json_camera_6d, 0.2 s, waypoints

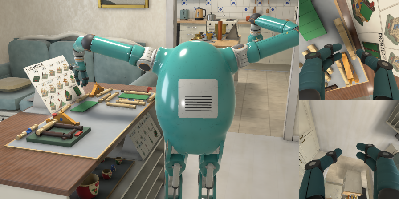R 643 -267 2102, 14 83 54, -99 10 9, 32, tips 0 -25 145, 12 24 147, -12 24 147. L -434 -100 2178, 0 96 29, -74 -19 65, 31, tips 0 25 146, 12 -24 147, -12 -23 147. Base. Camera 669, -1 -95 -30
{"right": {"position": [0.643, -0.267, 2.102], "rotation": [-0.018, 0.551, -0.834, -0.991, 0.103, 0.089], "gripper": 0.032, "thumb": [0.000, -0.025, 0.145], "index": [0.012, 0.024, 0.147], "middle": [-0.012, 0.024, 0.147]}, "left": {"position": [-0.434, -0.100, 2.178], "rotation": [-0.675, 0.218, -0.705, -0.738, -0.193, 0.647], "gripper": 0.031, "thumb": [0.000, 0.025, 0.146], "index": [0.012, -0.024, 0.147], "middle": [-0.012, -0.023, 0.147]}, "base": [0.000, 0.000, 0.000]}

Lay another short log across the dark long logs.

{"right": {"position": [0.643, -0.267, 2.102], "rotation": [-0.018, 0.551, -0.834, -0.991, 0.103, 0.089], "gripper": 0.032, "thumb": [0.000, -0.025, 0.145], "index": [0.012, 0.024, 0.147], "middle": [-0.012, 0.024, 0.147]}, "left": {"position": [-0.430, -0.084, 2.178], "rotation": [-0.544, 0.259, -0.798, -0.839, -0.156, 0.521], "gripper": 0.031, "thumb": [0.000, 0.025, 0.146], "index": [0.012, -0.024, 0.147], "middle": [-0.012, -0.023, 0.147]}, "base": [0.000, 0.000, 0.000]}
